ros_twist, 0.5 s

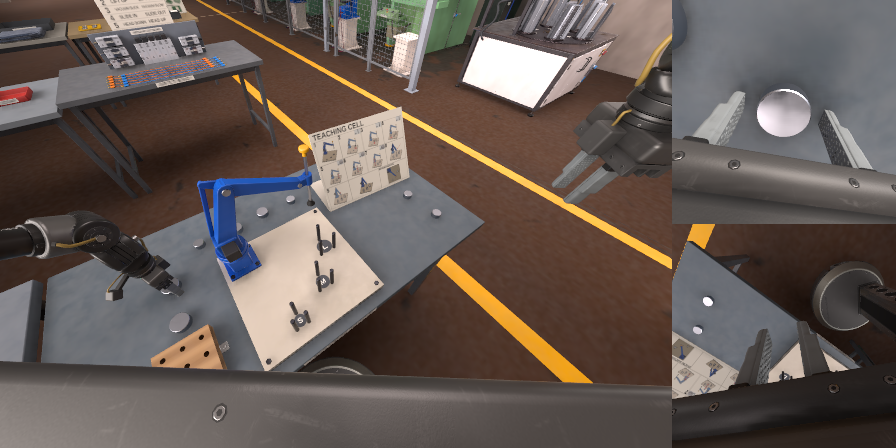R 420 -390 403, 0 0 -100, -100 4 0, 28. L 385 536 -7, 0 0 -100, 47 88 0, 80. Base. Head 2 52. Camera 125 2 672, 61 2 -79, 3 -100 0

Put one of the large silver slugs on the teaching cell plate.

right_twist: {linear: {x: 0.000, y: 0.000, z: 0.000}, angular: {x: 0.00, y: 0.00, z: 0.00}}
right_gripper: {position: 0.028}
left_twist: {linear: {x: 0.000, y: 0.000, z: -0.002}, angular: {x: 0.00, y: 0.00, z: 0.00}}
left_gripper: {position: 0.043}
cmd_vel: {linear: {x: 0.000, y: 0.000}, angular: {z: 0.000}}
head: {pan: 0.00, tilt: 0.00}
